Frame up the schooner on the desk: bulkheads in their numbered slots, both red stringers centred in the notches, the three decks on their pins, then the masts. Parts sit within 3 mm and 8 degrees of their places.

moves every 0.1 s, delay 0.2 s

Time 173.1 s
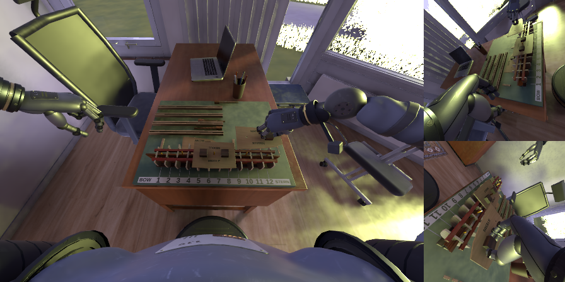C555 R552604324502594533400500504023t515525625i523563625m506563625r490543556l478542551e637551256 L413580316500600500423500437020t515471625i524436626m506436626r490460566l478461560e362550230 E500554

R500504490t501516496i499492498m500492497
R500506497t501513497i499493499m500493498
R500507499i499493498
R500505499m500493497
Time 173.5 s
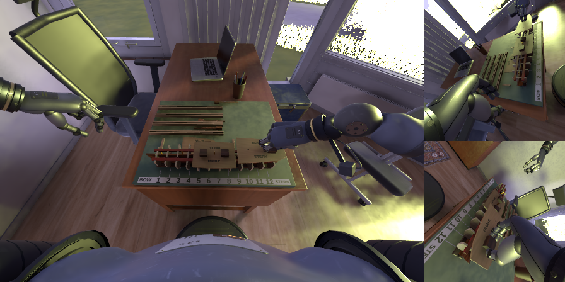C555 R552604316501595532400500503023t515525625i523563626m506563625r490543556l478542551e638551252 L413580316500600500423500437020t515471625i524436626m506436626r490460566l478461560e362550230 E500554

hold
R501501499
hold
hold
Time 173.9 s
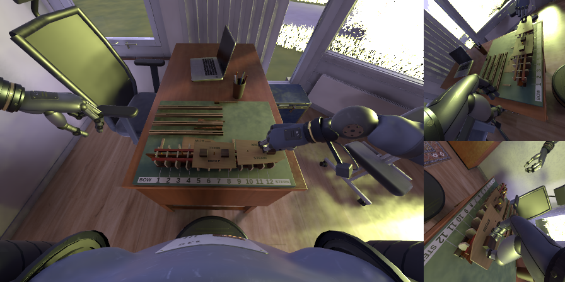C555 R552606316501595532400500503023t515525625i523563626m507563625r490543556l478542551e638551252 L413580316500600500423500437020t515471625i524436626m506436626r490460566l478461560e362550230 E500554

hold
R500502499501499502500
R500504499
R501506499
R500508499500500501500
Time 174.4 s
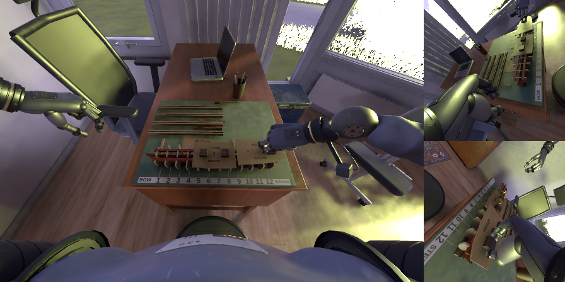C555 R552607316499595533400499502023t515525625i523563626m507563625r490543556l478542551e638552252 L413580316500600500423500437020t515471625i524436626m506436626r490460566l478461560e362550230 E500554

R500509499
R500510499
R500509499
R501508499
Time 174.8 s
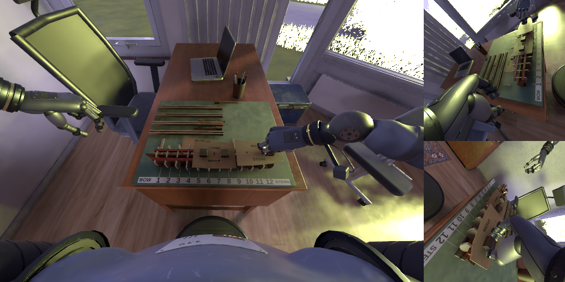C555 R552610316499595532400498502023t515525625i523563625m507563625r490543556l478542551e638552252 L413580316500600500423500437020t515471625i524436626m506436626r490460566l478461560e362550230 E500554

R501506499
R500505499
hold
hold
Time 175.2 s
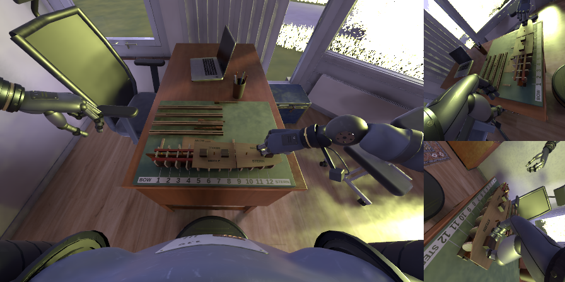C555 R552613316499595532400498502023t515525625i523563625m507563625r490543556l478542551e637553252 L413580316500600500423500437020t515471625i524436626m506436626r490460566l478461560e362550230 E500554

hold
hold
hold
R501501499t500507499i500497500m500496499 L506503500501495500500t500508500i500492500m500492500
R501502499t499500500i500499500m500499500 L513505502501490501500t500510500i500490500m500490500
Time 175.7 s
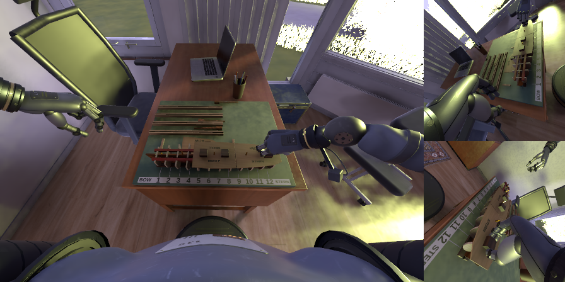C555 R552613316499595532400498502023t515525625i523563625m507563625r490543556l478542551e637553252 L413580316500600500423500437020t515471625i524436626m506436626r490460566l478461560e362550230 E500554

Rt500499500i500501500m500501500 L521509504502483502500
Rt500498500i500503500m500503500 L529512507502477503500
Rt500497500i500504500m500504500 L533513508502473503500
R500500499t501493500i500511500m500509500r500499502l500499501 L534513508502472503500
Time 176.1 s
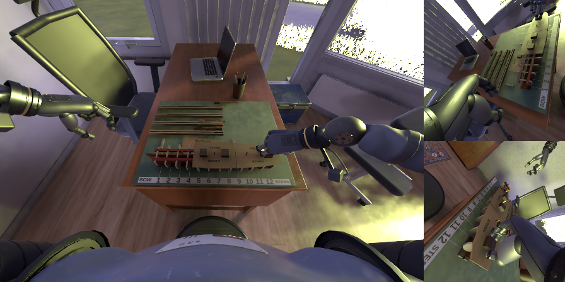C555 R552613317499595533400498502027t514523625i523564626m507565625r490543556l478542551e638553252 L421584318497600501440499420039t515480625i524426626m506426626r490460566l478461560e362550233 E500554

R500493499t501496500i500512500r500496504l501497503 L534513508502472503500
R500483499t500499500r500499505l500499504e499499505 L534513509502471503500e513502570
R503468499500501500500i500502500r500499503l500499503e500492500 L534514510502471504500e510501545
R508457498499504500500t500508500i500494500m500495500r500500507l501499506e501489496 L534512510502471504500e533503583
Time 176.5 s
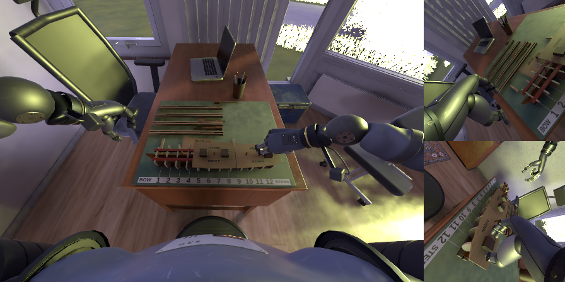C555 R552609316499595532400498502042t515518625i523576626m507574625r490540559l478540554e638553252 L435589322492600501477499403040t515481625i524426626m506426626r490460566l478461560e364551255 E500554

R522460497495511500500i500488500l501499505 L535512509500471505500e546507588
R537470497491518501500t500507500i500494500m500494500 L537514510499471504500e554506580
R546477498489522502500t500505500i500494500m500494500r500500501e502500487 L536514510499471504500e557496566
R548480497489523502500t500505499i500497499m500497499e501499493 L535513508499472504500e560484555
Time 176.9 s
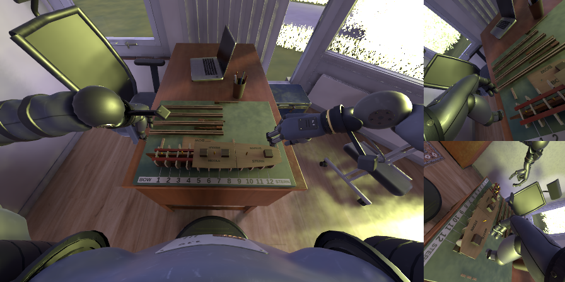C555 R563591315504597524402498522026t515526625i523567626m507568626r490540566l479539559e639550243 L451595327486599496525500403040t515481625i524426626m506426626r490460566l478461560e381551288 E500554

R547482496490523503500t500502500i500497500m500498500 L534513508498472504500e561478545
R546482496491522505500t500501500 L533514509498472503500e559477535
R541484496492520505500 L533514509498472503500e558478527
R535487497493516504500 L533513510498472503500e560482521
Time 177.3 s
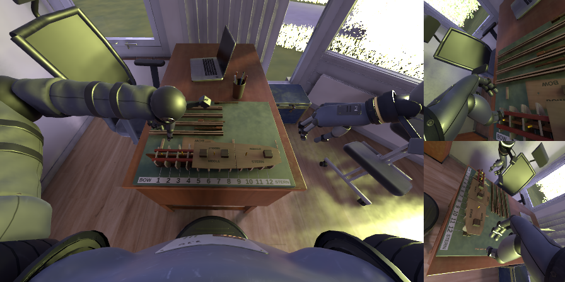C555 R581585314504600509413499550021t515529625i523564626m507565625r490540566l479539560e639552231 L463601330483598488558500418040t515481625i524426626m506426626r490460566l478461560e407544308 E500554

R524491498495511502500 L533513510498472502500e557483515
R514495499497507501500 L532514509497472501500e556486510
R506498499 L532514509497472501500e556489506
L532513510497472501500e554496503
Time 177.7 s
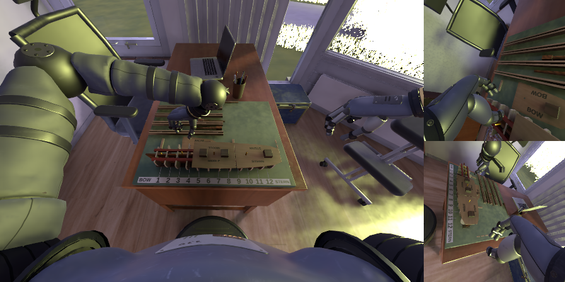C555 R592580313500600500424500565020t515529625i523564626m507565626r490540566l479539560e639554226 L477606334487596477586500450040t515481625i524426626m506426626r490460566l478461560e431535315 E500554

R500501498500500500500 L532514510497473501500e547515503
L530517509497474500500e537535504
L522527506497480500500e525549503
Re500498507 L513534504498487500500e517550501
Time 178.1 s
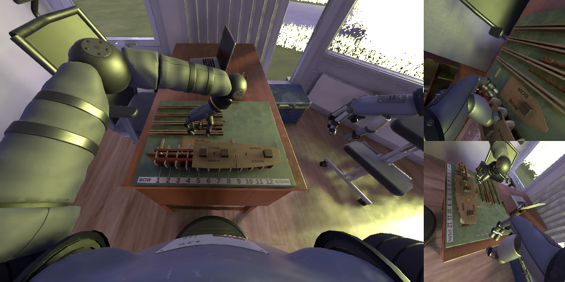C555 R592580313500600500424500565020t515529625i523564626m507565626r490540566l479539560e638554226 L492612339496595469599500488040t515481625i524426626m506426626r490460566l478461560e451540316 E500554

R499500499 L506530501500493500500e511539499
L501519499e506522499
L500509498e503512499
Le502505499
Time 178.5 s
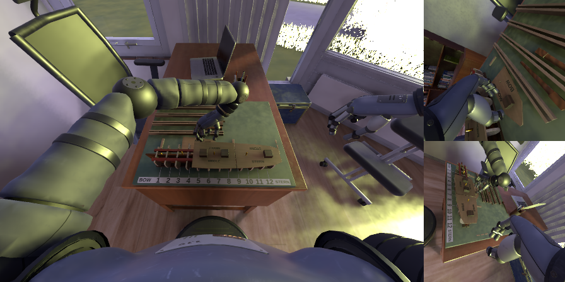C555 R592580313500600500424500565020t515529625i523564626m507565626r490540566l479539560e639554226 L496624340500594467600501501040t515481625i524426626m506426626r490460566l478461560e456555316 E500554

L499501499
hold
hold
hold
L498505498
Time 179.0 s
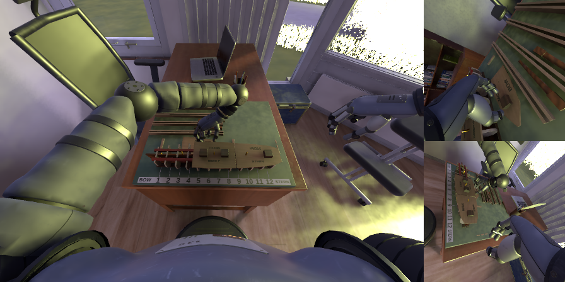C555 R592580313500600500424500565020t515529625i523564626m507565626r490540566l479539560e639554226 L496625340500595468600501501040t515481625i524426626m506426626r490460566l478461560e455556316 E500554

L497511498
L498516498e503516498
L499517498t500494500i500505500m500505500e503519497
L499514498i500506500m500506500e505515498
L499509499t500494500i500506500m500506500e504511498
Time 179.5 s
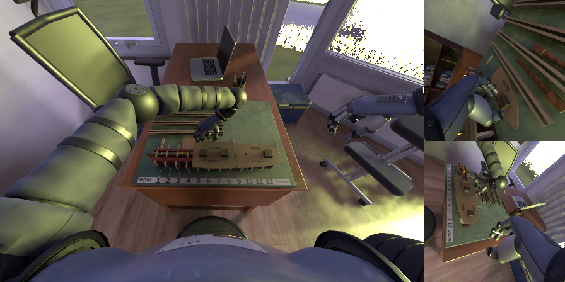C555 R592580313500600500424500565020t515529625i523564626m507565626r490540566l479539560e639554226 L495630340500595468600500501040t515481625i524426626m506426626r490460566l478461560e455561316 E500554

L500505498t500495500i500506500m500506500
L500502498500500499500t500500499i500506500m500506500
Li500507500m500506500
Li500508499m500501499
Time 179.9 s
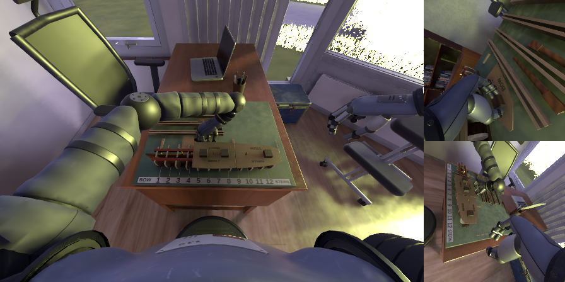C555 R592580313500600500424500565020t515529625i523564626m507565626r490540566l479539560e639554227 L495632340500595468600501501027t515475625i524433626m506434626r490460566l478461560e455564316 E500554

Li500507499
Lt500500501i500507499
Lt500497500i500503499m500501500
Lt501490498i499505498m500505499r500499499l501499499
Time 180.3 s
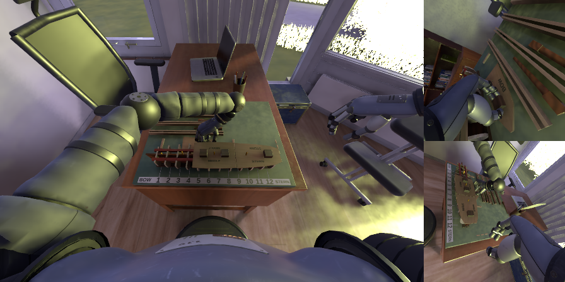C555 R592580313500600500424500565020t515529625i523564626m507565626r490540566l479539560e639554226 L495632340500595468600501501026t515478624i524437626m506436625r490460566l478461560e455564316 E500554

Lt501482496i499507498m500508498r500500497l501500497
Lt501481495i499509497m500507497l501500497
Li499510497m499507497r500500497l501500497
Lr500500497l501500497
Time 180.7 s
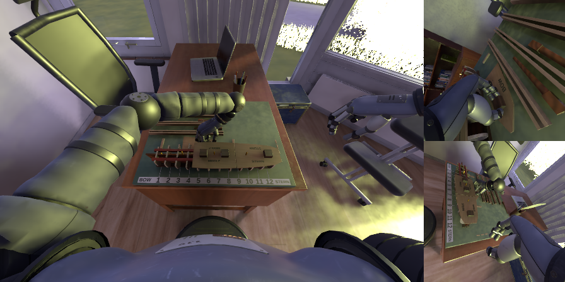C555 R592580313500600500424500565020t515529625i523564626m507565626r490540566l479539560e639554226 L495632340500595467600500501023t515476624i523438626m507438625r490460563l479461557e455564316 E500554

L500501499r500500497
L500495499m500507497r500500497l500500498
L500487500e502489501
L500483508t501487497i499507498m500505498r500499497l500499498e509484501
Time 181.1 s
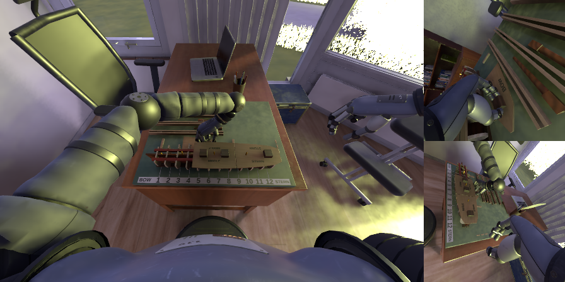C555 R592580313500600500424500565020t515529625i523564626m507565626r490540566l479539560e639554226 L495632340500595467600500501023t515476624i524438625m506438625r491460560l480461554e455563316 E500554

L500482515e515485500
L500471514r499499498e513477500
Re500499507 L499458510500501500500r499499499l500499499e510465499
L497450503500507500500e503459499
